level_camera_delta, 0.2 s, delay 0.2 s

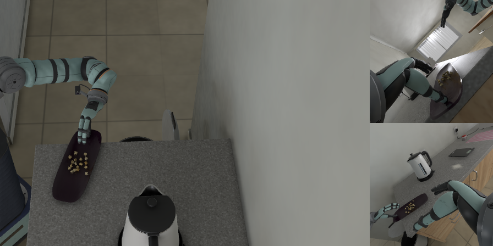R -459 1205 752, 62 42 66, 62 25 -75, 81, tips 13 -10 103, 18 89 104, 3 90 105. L -209 1362 947, -9 75 -65, 12 66 74, 72, tips 13 3 105, 18 -82 105, 3 -82 105. Camera 2316, 6 80 60, 100 -7 0

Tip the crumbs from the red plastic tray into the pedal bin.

R500500500 L500501500500500500504t500504499i500500500m500500500
